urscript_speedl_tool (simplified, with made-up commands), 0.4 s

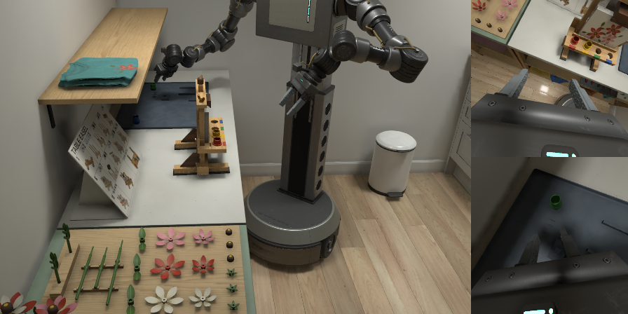R -384 851 2230, -44 79 43, 72 3 69, 40. L 184 660 1460, -61 78 -13, -22 -1 98, 82. Base. Camera 1734, 0 51 86, 100 -1 0

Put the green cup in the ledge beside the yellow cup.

right: speedl(in_tool([0.157, 0.050, 0.159, -0.34, 0.12, 0.30]), a=5)
right: rq_move(162)
left: speedl(in_tool([0.000, 0.000, 0.000, 0.00, 0.00, 0.00]), a=5)
left: rq_move(65)
set_base([0.000, 0.000, 0.000])
